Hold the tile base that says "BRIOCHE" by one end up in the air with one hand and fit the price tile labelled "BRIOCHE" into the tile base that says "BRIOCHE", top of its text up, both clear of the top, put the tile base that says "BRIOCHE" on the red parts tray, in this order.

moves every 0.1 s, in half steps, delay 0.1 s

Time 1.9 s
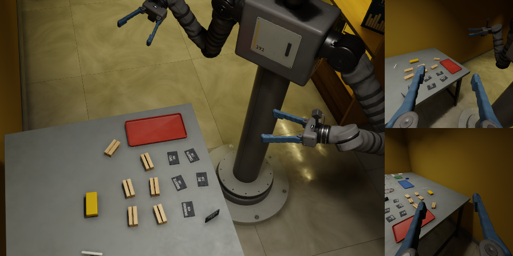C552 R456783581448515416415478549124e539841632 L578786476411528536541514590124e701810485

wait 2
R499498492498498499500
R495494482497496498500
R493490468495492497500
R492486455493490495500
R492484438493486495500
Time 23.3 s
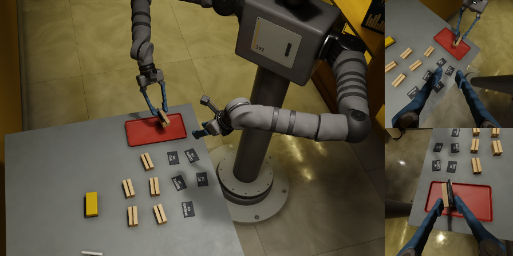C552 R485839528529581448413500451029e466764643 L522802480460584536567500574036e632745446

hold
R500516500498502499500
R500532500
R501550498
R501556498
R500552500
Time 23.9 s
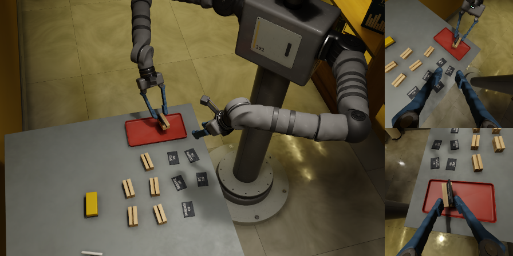C552 R485846528529580448412500452029e466768641 L522802480460584536567500574036e632745446

R498542499
R500530500
R500522500
hold
hold
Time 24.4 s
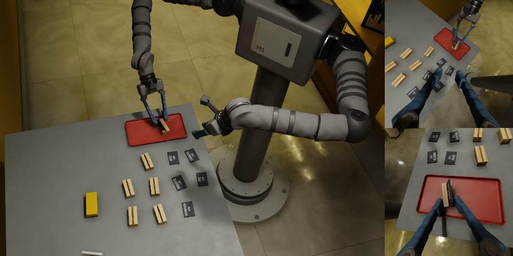C552 R485853528529580448412500452029e466771640 L522802480460584536567500574036e632745446

hold
R500502500500500500535
hold
hold
hold
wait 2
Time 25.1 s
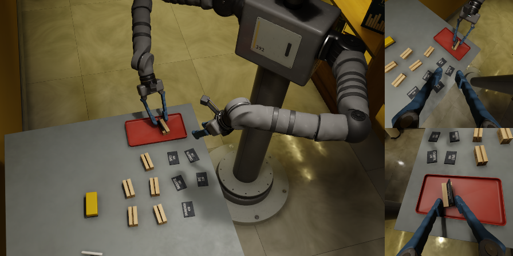C552 R485853528529580447412500452055e466771640 L522802480460584536567500574036e632745446

hold
hold
R499496502
R495486507
R491470516
R485452524
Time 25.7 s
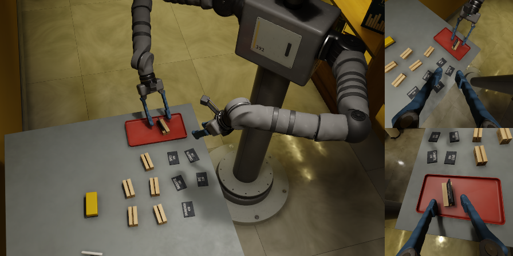C552 R485851529529580447412500452064e466769641 L522802480460584536567500574036e632745446

R482436532
R481420538
R478410541
R477408540
R481416538
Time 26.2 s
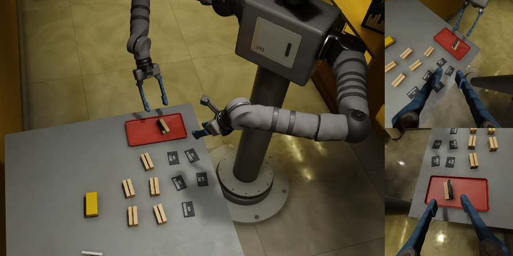C552 R480834537528580447412500452064e469753649 L522802480460584537567500574036e632745446

R485432528
R491452520
R495474511
R497488505
hold
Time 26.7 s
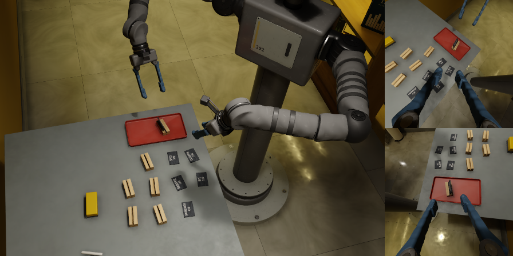C552 R478824541529580447412500452064e472744653 L523802480460584536567500574036e632745446

hold
hold
hold
hold
hold
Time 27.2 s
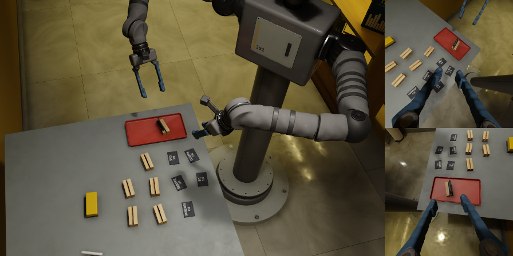C552 R478824541529580447412500452064e472744653 L522802480460584536567500574036e632745446

hold
hold
hold
hold
hold
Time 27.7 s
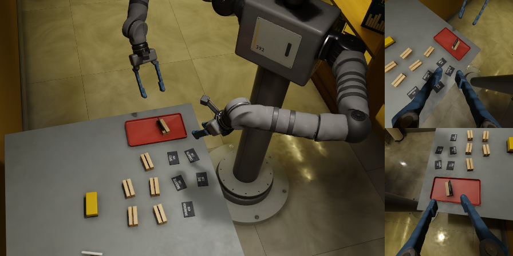C552 R478824541529580447412500452064e472744653 L522802480460584536567500574036e632745446

done
